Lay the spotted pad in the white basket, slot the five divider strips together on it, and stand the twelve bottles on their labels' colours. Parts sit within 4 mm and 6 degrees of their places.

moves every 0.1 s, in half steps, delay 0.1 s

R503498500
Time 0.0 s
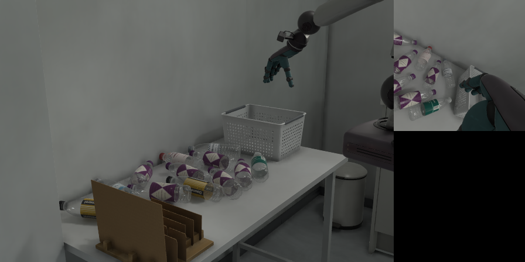C517 R570578657500600500439500579096t515488623i521606624m504606625r487607622l472604602e653487589

B503501504
B512505513
B525511526
B538517539
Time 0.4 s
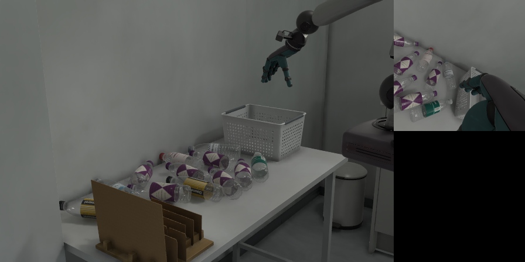C517 R567577656500600500437500578096t515488623i521606624m504606625r487607622l472604602e652487590

B548522550
B555525558
B559528563
R500500500 B560528565
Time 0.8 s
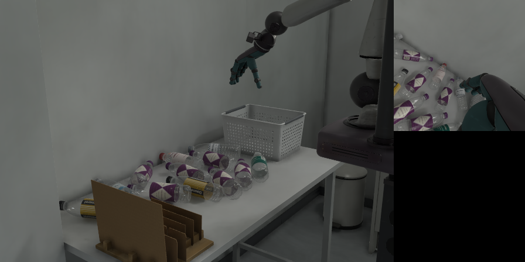C517 R536577651500600500427500568096t515488623i521606624m504606625r487607622l472604602e633487598

B558528563
B554525558
B547522550
B537517540
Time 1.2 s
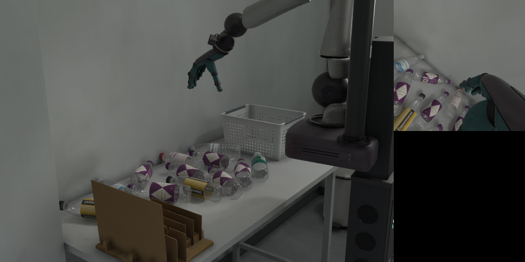C517 R501578640500600500416500554096t515488623i521606624m504606625r487607622l472604602e606487604

B525511528
B512505514
hold
hold
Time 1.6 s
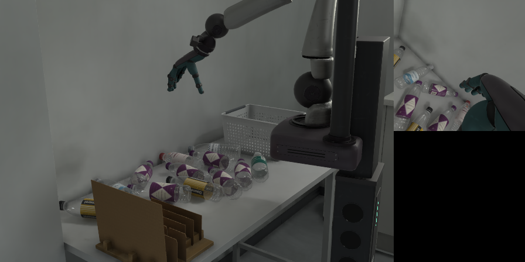C517 R489578633500600500412500548096t515488623i521606624m504606625r487607622l472604602e593487605

hold
hold
hold
hold
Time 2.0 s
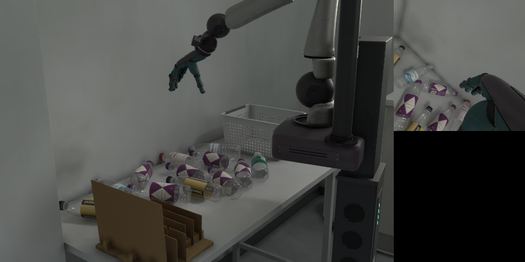C517 R489578633500600500412500548096t515488623i521606624m504606625r487607622l472604602e593487605

hold
R498476486500494500500t500502501i500498501m500498500r500498500l500498501
R491460467500486500500t500512501i500488501m500488500r500488500l500491505
R479468436500472500500t500511501m500488500l500492504
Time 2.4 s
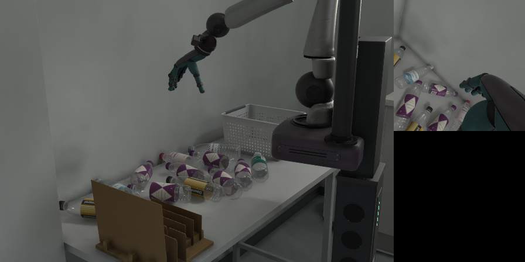C517 R489576633500600500412500547096t515489623i521604625m504605625r487605622l472603603e593487605

R471498409499462502500t500513500i500488500m500488500r500489500l501493503
R465524393499454502500t500511500i500489500m500488500r500488500l501489503
R463536386499450502500t500513500i500488500m500488500r500488500l500487502
R463540386499450502500t500514500i500488500m500488500r500488500l499489500
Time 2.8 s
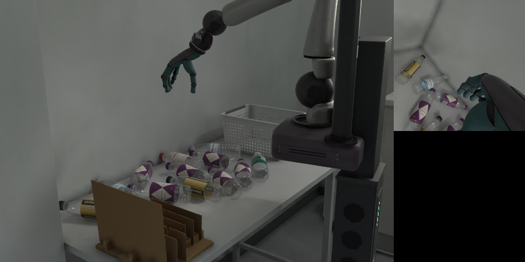C517 R484575618500600500404500527067t515506624i521587626m504588625r488589622l473588610e592487605

R460540386499450502500t500512500i500489500m500488500r500488500l499493499
R461540385499450502500t500510500i500488500m500488500r500488500l500492499
R461538385499450502500t500509500i500488500m500488500r500488500l500488500
R463538386499450502500t500509500i500494500m500489500r500490500
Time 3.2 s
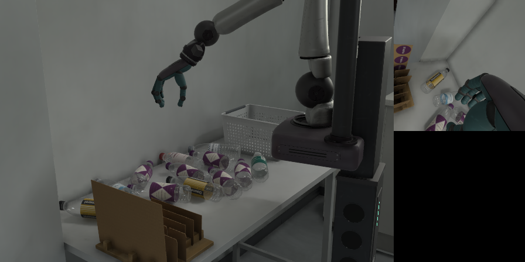C517 R477582599500600500400500498038t515520624i521572626m504573625r488573622l472575609e583487607

R463538386499452502500t500508500i500494500m500495500r500495500l500495500
R463540386499452502500t500503500m500497500r500496500l500498500
R463540386499450502500i500498500r500498500
R463538386499450502500t500506498i500496499m500497499
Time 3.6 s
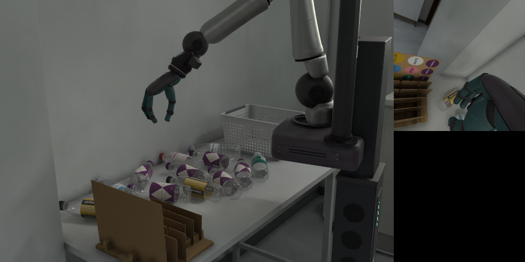C517 R470589579499600500405499470023t515528624i521565626m504565626r488566622l472567609e570489608

R463538386499450502500t500501500i500499500m500499500
R463538386498450503500t500501500
R463538386498450503500
R463538386499450502500i500501500
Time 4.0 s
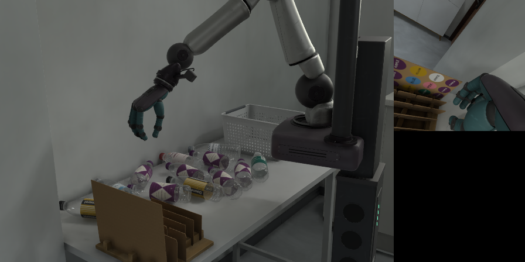C517 R463596560499600500417499444020t515529624i521564626m504564625r488565622l472567609e554495610

R463538386499452502500
R463540386499452502500
R465542390499454502500
R472554412499462502500
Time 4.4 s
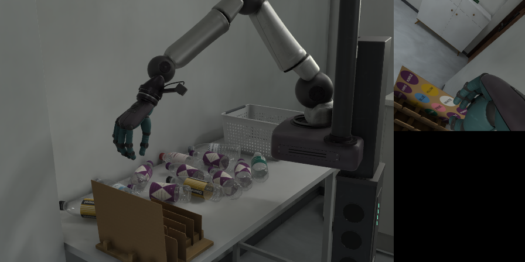C517 R456602541499600499436498423020t515529624i521564626m504564625r488565622l472567609e537505610

R481560440499472502500
R492548470
hold
R502506497
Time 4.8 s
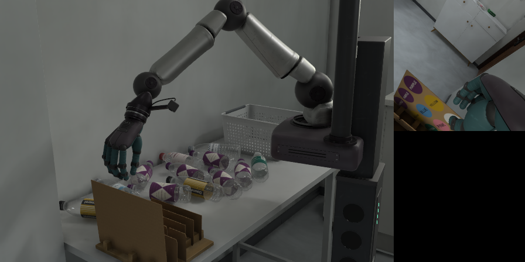C517 R453611531499600499449498414020t515529624i521564626m504564625r488565622l472567609e524516607

hold
hold
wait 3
R505496503
hold
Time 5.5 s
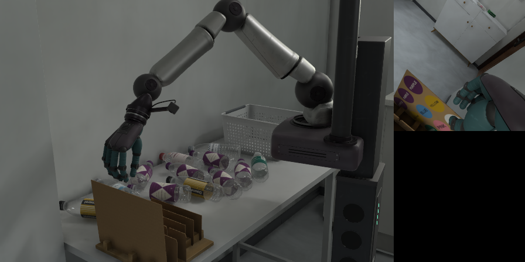C517 R453612531498600498449498414020t515529624i521564626m504564625r488565622l472567609e524517607

hold
hold
R504498501
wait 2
R499518492501500498500
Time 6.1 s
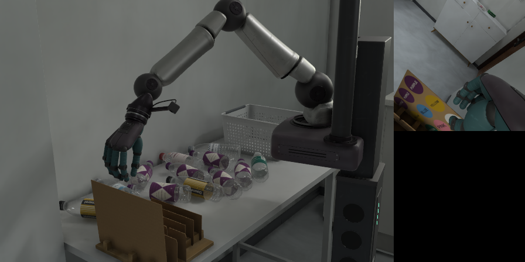C517 R453612531498600498449498414020t515529624i521564626m504564625r488565622l472567609e524517607

R494536484502498497500
R494554481503498495500
R496558485
R504554498
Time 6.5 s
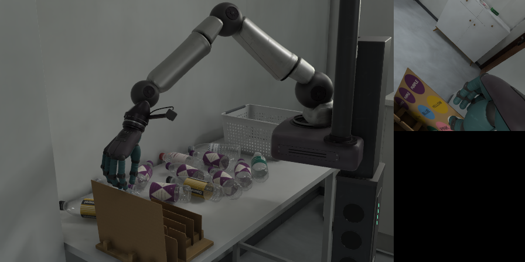C517 R452618529500600500450500414020t515529624i521564626m504564625r488565622l472567609e521520605

R508546506502500501500
R511532508
hold
hold
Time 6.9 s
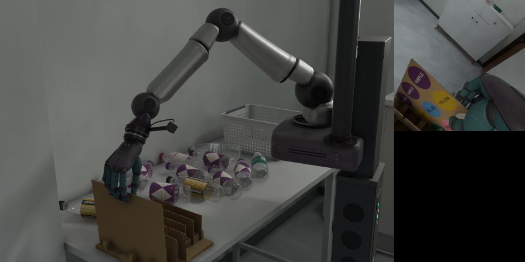C517 R453625529500600501450501414020t515529624i521564626m504564625r488565622l472567609e518524604

Rt500504500i500495500m500495500r500495500l500495500
hold
Rt500504500i500494500m500494500r500494500l500495500
Rt500504500i500494500m500494500r500494500l500495500
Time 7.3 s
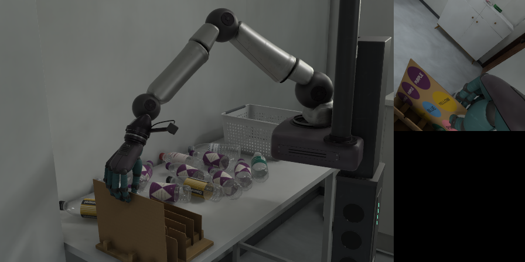C517 R453626529500600501450501414013t515532624i521560626m504560626r488560622l472563609e518524604

Rt500504500i500494500m500494500r500494500l500495500
Rt500504500i500494499m500494499r500494500l500494500
Rt500504500i500494499m500495499r500495500l501494500
Rt500504500i500496500m500497500
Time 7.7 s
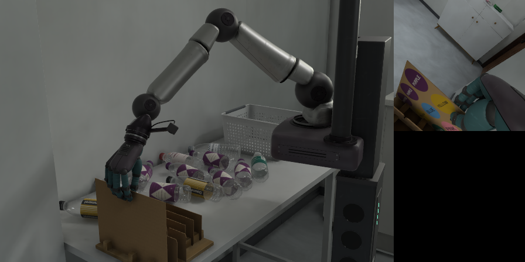C517 R453626529500600501450501414002t515537624i521554625m504553625r487553622l472556609e518524604

Rt500501500i500499500m500501500r500495500l500494500
Rt500506498i500497499m500500499l500496500
R502496501t501508497i499496498m500499499
R502480501i499496498
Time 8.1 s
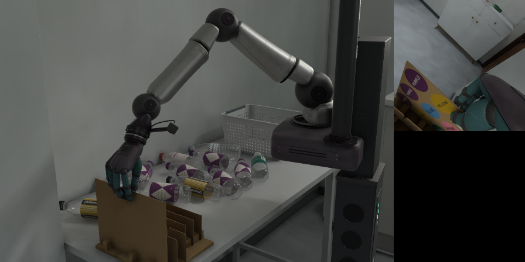C517 R453626529500600501450501414000t515538624i521553626m504552625r487548622l472550609e518524604

R502458501t501508498i499494498m500497500r500497499l500499500
R502438501
R504424501
R504408501t500508497r501499499
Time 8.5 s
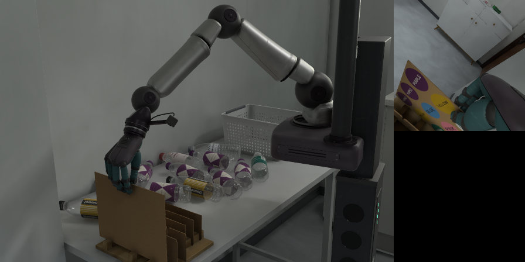C517 R453619529500600501450501414000t515538625i521552626m504550625r487547622l472549609e520521604

R502396501
R502400501
R502418501
R503448502
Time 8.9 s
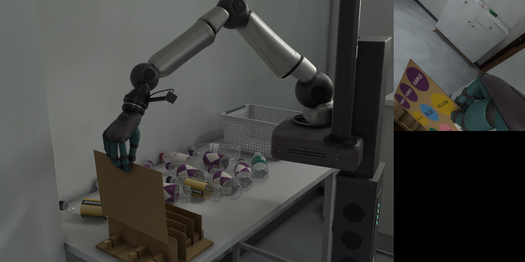C517 R453603529500600501450501414000t515538624i521552626m504550625r488547622l472549609e526515605

hold
hold
hold
hold
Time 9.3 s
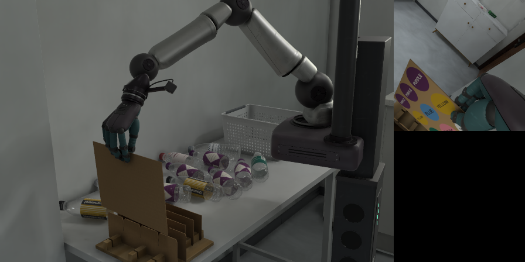C517 R453599529500600501450501414000t515538624i521552626m504550625r488547622l472549609e528512605

R516480523r499500500
R529462550
R543440581
R552432600
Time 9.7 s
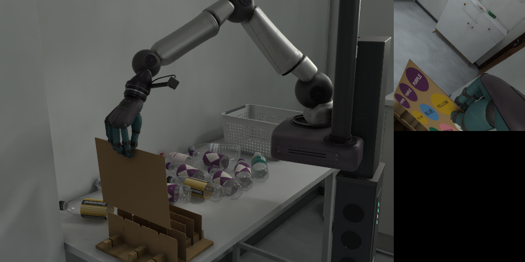C517 R455596534500600501450501414000t515538624i521552626m504550625r487548622l472549609e530510607

R555428609500502500500
R559432615500508497500
R559442617500516497500
R560452623502524497500
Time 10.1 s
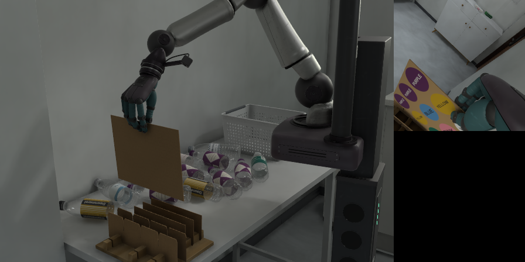C517 R464584552500600500447500415000t515538624i521552626m504550625r487548622l472549609e544501618

R558466626502534497500
R555478627502542497500
R552490622502546497500
R549496618502548497500
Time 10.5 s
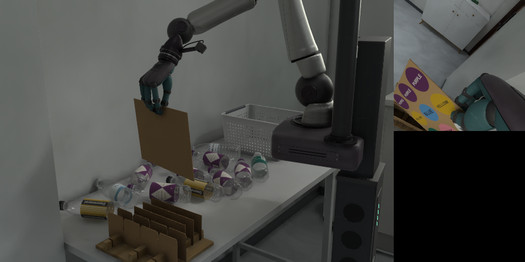C517 R473579572502600501432502427000t515538624i521552626m504550625r487548622l472549609e563493621

R547498614502548497500
R547498614502550497500
R548498612501550496500i500494497m500498498r501500500
R550500613501550496500
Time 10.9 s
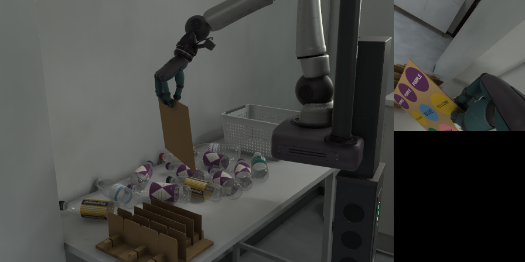C517 R480579591504600501414504449000t515538624i521552626m504550625r487548622l472549609e579488615

R551500612501550496500
R551500612501550496500
R551498612501550496500
R551498612501548496500
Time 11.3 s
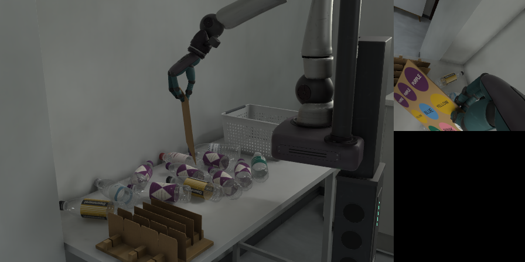C517 R488579610506600499403506475000t515538624i521552625m504550624r488548622l472549609e589487607

R551498612502548497500
R551500612501548496500
R551500612501550496500
R552500610501550496500
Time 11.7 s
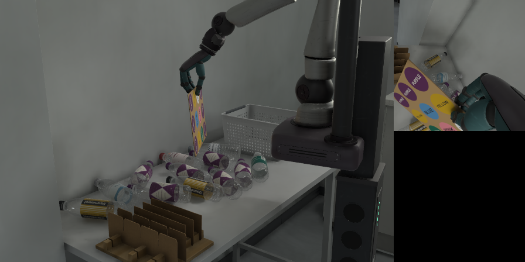C517 R497579628508600498400508503000t515538624i521552625m504550624r488548622l472549609e593488601

R554500611501550496500
R554498611500550497500
R555500609500550497500
R555500609500548497500
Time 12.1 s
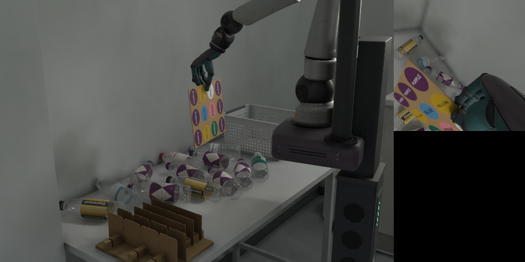C517 R505579646509599495406510531000t515538624i521552625m504550624r488548622l472549609e594488598

R555500609498548496500
R555500609498548496500
R558500609498550496500
R559500607500550497500
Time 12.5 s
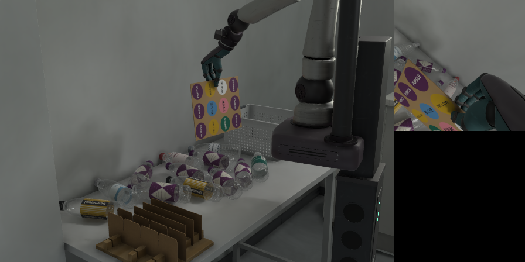C517 R514579664508599491418512556000t515538624i521552625m504550624r488548622l472549609e592488600

R559500607500550497500
R559500607498550499500
R559500607497550498500
R561500609498550499500
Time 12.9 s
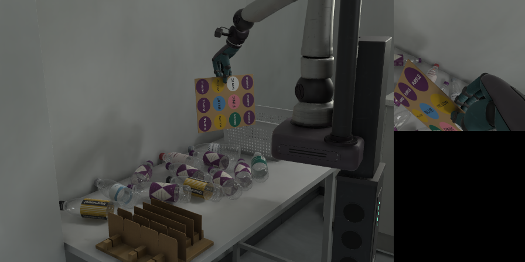C517 R524579682506599487438514577000t515538624i521552625m504550624r488548622l472549609e590487605

R562498607498548499500
R563500605498548499500
R563500605497550498500
R561500604497550498500
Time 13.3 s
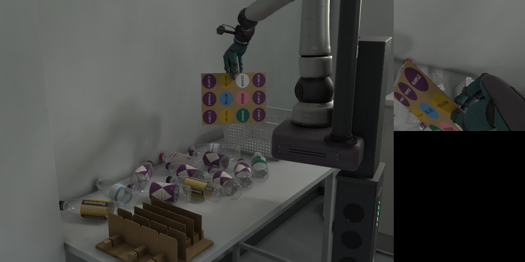C517 R533579699503599484462516591000t515538624i521552625m504550624r488548622l472549609e587488613

R561500604498550499500
R560500599498550499500
R558500595498550499500e488514562
R554500590497548500500
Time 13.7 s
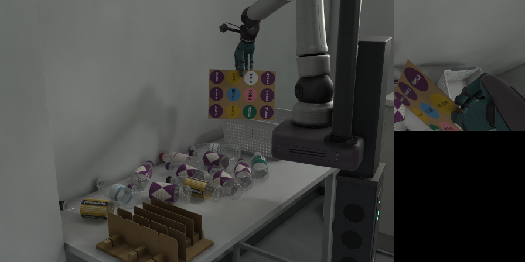C517 R543579717498598482490518598000t515538624i521552625m504550624r488548622l472549609e584489623

R552500586497548500500
R552500583497548500500
R550500579497550500500
R548500578499550502500
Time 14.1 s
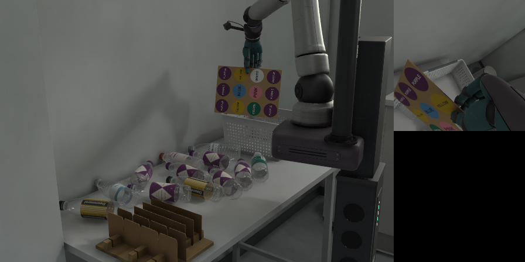C517 R552579731493598481517520596000t515538624i521552625m504550624r488548622l472549609e582492634

R554502584499548502500
R559506590499544502500
R562512585497532500500
R557514572500518500500
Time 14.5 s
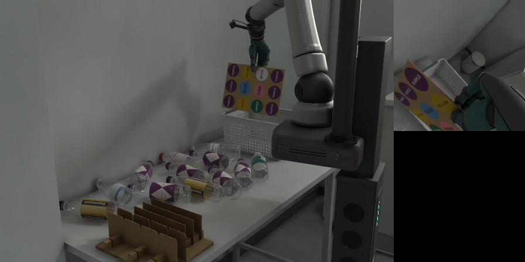C517 R560580746487598482542522588000t515538624i521552625m504550624r488548622l472549609e578497645

R539510545
hold
R507500505
hold
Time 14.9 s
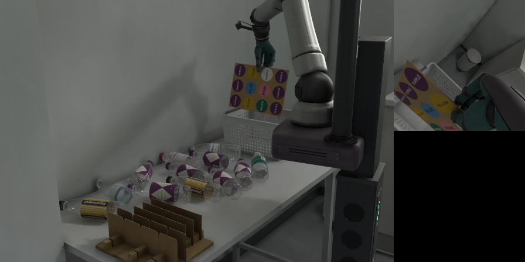C517 R566582753486598483547522586000t515538624i521552625m504550624r488548622l472549609e578501653

hold
hold
hold
R501498496
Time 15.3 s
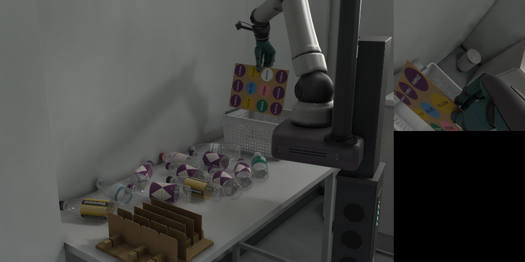C517 R566582754486598483547521586000t515538624i521552625m504550624r488548622l472549609e578502653

R500498493
hold
hold
R501498496
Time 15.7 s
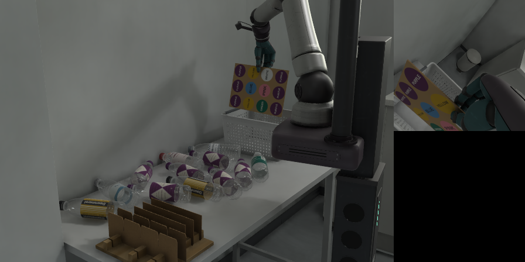C517 R566582753486598483546521586000t515538624i521552625m504550624r488548622l472549609e578501652

hold
hold
hold
R507524505492502504500
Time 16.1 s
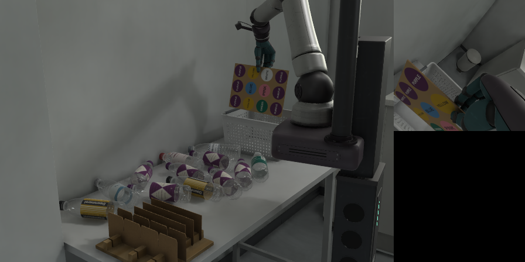C517 R566582753486598483546521586000t515538624i521552625m504550624r488548622l472549609e578501652

R512552511487502508500t499508498m501497499
R519584518479502512500
R521598522478500514500
R524604522477500516500
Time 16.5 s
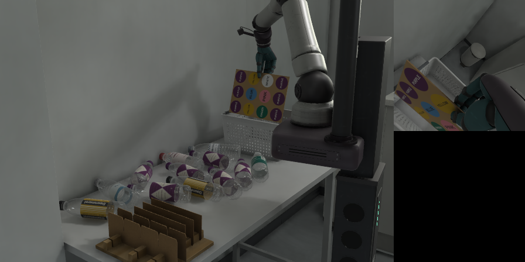C517 R567591755482595476546530584000t515538624i521552625m504550625r488548622l472549609e579505658

R524606522476500517500e534572580
R523606523476502517500e537580580
R523606523476502517500
R521604522477502516500
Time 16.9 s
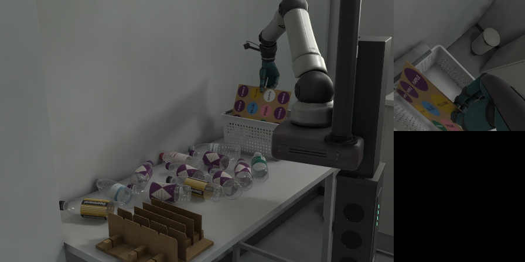C517 R571609759473589463543546578000t515538625i521552625m504550625r488548622l472549609e584516671

R519602518478500514500
R516592511481500513500
R510582507485500511500
R506572502488502511500
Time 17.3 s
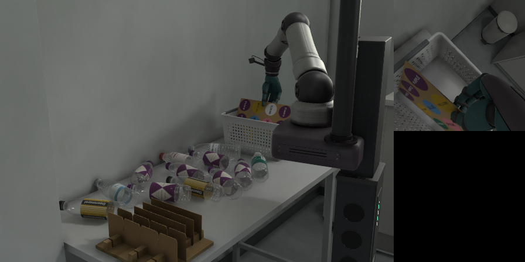C517 R573625761466581452539559571000t515538625i521552625m504550625r488548622l472549609e589531682

R503566500490502508500
R500554497493500507500
R501542496495500504500t500506498i500496499
R501524496t500502500i500499500m500499500
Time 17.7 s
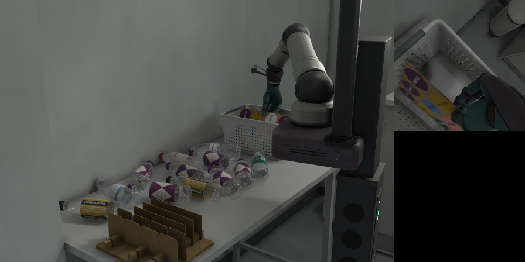C517 R574636762462576447536565567000t515538625i521552625m504550625r488548622l472549609e591542687

Rt500499500i500501500m500501500r500501500l500501500
R500502497t500497500i500503500m500503500r500504500l500504500
Rt500495500i500506500m500505500r500506500l500505500
Rt500492499i500509499m500511500r500513500l500514500
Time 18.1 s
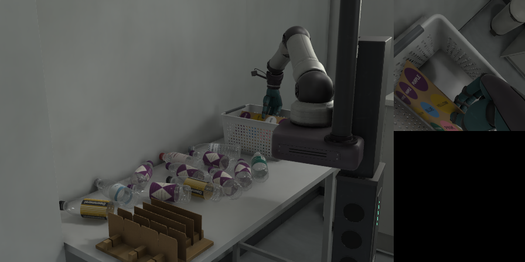C517 R574638761462576447536565567002t515536625i521554625m504552625r488550622l472551609e591544688

Rt500496500i500507500r500512500
hold
Rl500504500
R503500500509502494500
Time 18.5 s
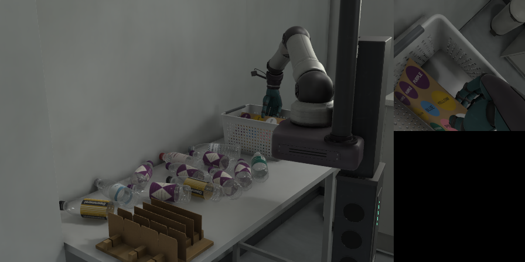C517 R573638761462576447536565567017t515531625i521562625m504562625r488563622l472564609e591544688

R504502501519504487500
R506502502527506480500
R506502502532506476500
R505502503532506476500
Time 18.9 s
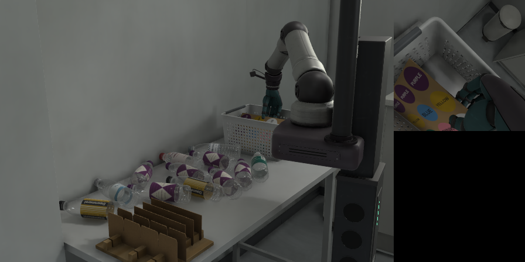C517 R574639762467583455542555572017t515531625i521563625m504562625r488563622l472565609e589540686

R507506505532508476500
R510510507533510474500
R511516508534510473500
R512520511536510469500
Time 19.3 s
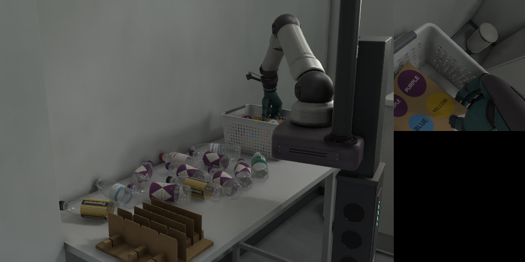C517 R576641764478594473552535578017t515531625i521563625m504562625r488563622l472565609e580533682

R512522511535512468500
R512522511533512470500
R510520510531510473500
R507512507521506481500
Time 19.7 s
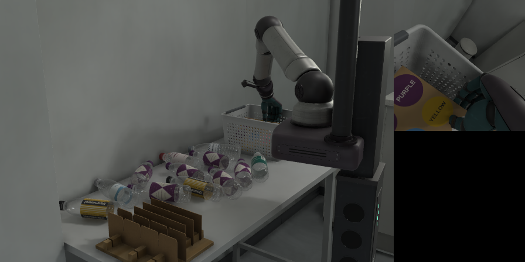C517 R578645767494600493561510578017t515531625i521562625m504562625r488563622l472565609e564534679

hold
hold
hold
hold
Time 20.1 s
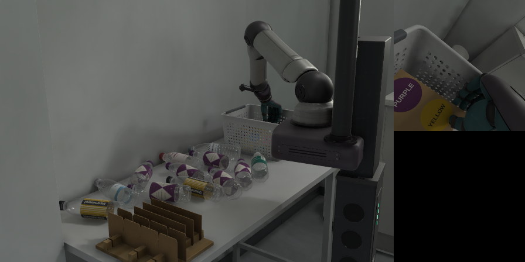C517 R579647769500600500563500578017t515531625i521562625m504562625r488563622l472565609e555538678

R501478496504500498500
R499456494505500496500e491474481
R495434489508500496500e489458470
R490424483505500496500t500498500i500502500m500502500r500501500l500502500
R481412467
